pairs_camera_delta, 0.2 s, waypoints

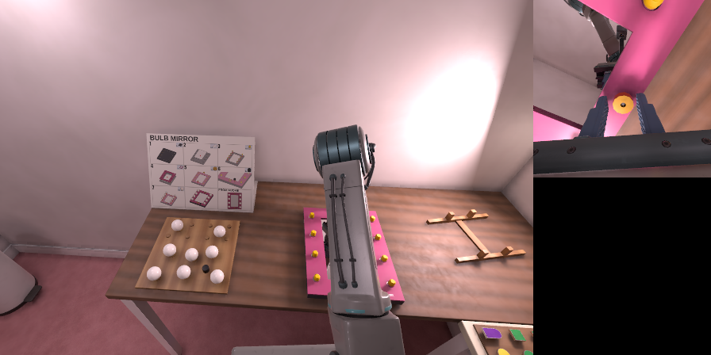R 286 125 958, 0 74 67, -48 -59 65, 36. Base. Camera 781, 0 -75 -67

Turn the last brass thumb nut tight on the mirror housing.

position x=+0 y=+0 z=+0 rotation rx=+0.0 ry=-20.5 rz=-18.3 | base forward=+0 left=+0 turn_left=+0.0
